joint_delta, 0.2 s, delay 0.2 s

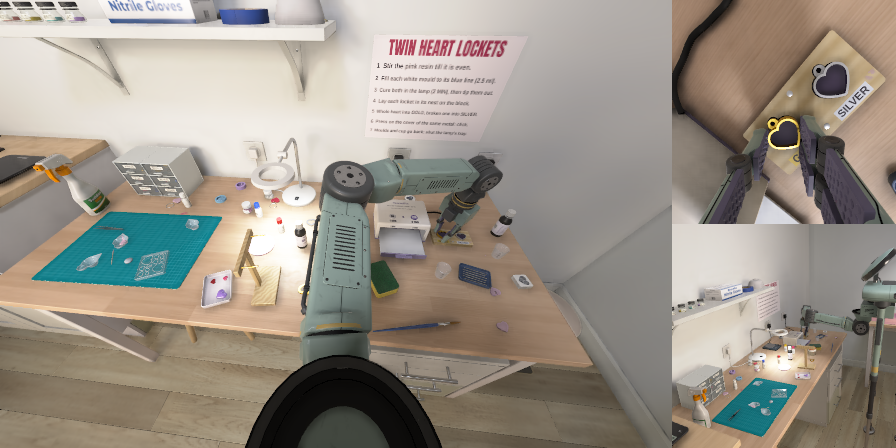R joints -8 99 99 80 87 80 -20, 769 -314 35, 14 0 -99, -78 -62 -11, 29. Torso joints 599. Base. Head 4 45. Camera 237 6 581, 70 5 -71, 7 -100 0

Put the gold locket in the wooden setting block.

R518483489433454536553496 B500500500
